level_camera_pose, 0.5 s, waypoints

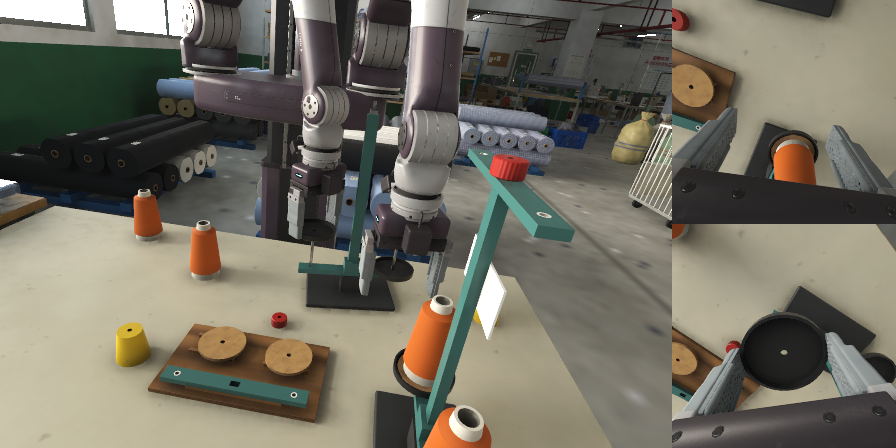R -10 307 653, 0 100 -1, 71 1 70, 84. L 128 309 472, 0 100 0, 100 0 7, 94. Base. Camera 460, 4 42 91, 99 -10 0
R498577413500600499571501570084 L532577368500600500600500507094 B500500500

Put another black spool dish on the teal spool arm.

R497579413500600499571501570074
